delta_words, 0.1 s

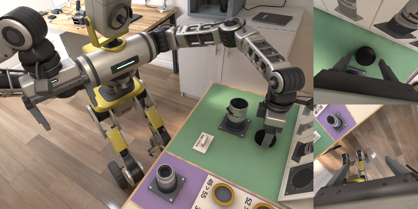R -250 321 357, 0 100 0, -81 0 -58, 110. L 290 543 421, 0 100 0, -42 0 -91, 80. Base. Camera 1376, -8 66 74, 99 12 0

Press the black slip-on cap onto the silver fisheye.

R right 0 L down 17 B500500500
